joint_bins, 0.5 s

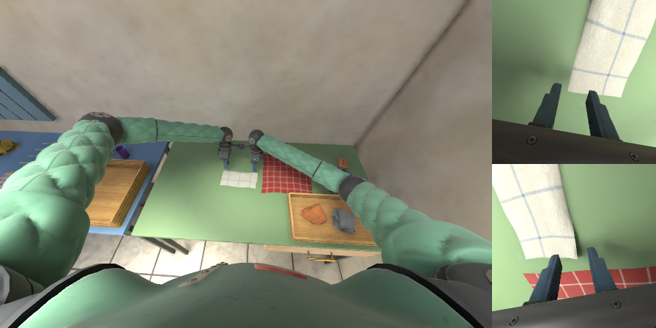R joints 43 23 -63 83 58 -95 -33, 736 -51 857, -22 2 -98, 97 -11 -22, 34. L joints 74 28 -110 82 88 -70 -41, 757 121 858, -23 3 -97, -97 11 23, 34. Torso joints 916. Base. Head 0 52. Camera 143 1 1667, 61 0 -79, 0 -100 0

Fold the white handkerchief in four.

128 132 129 133 125 130 129 87 129 131 129 134 122 133 146 86 128 128 128 128 128 128
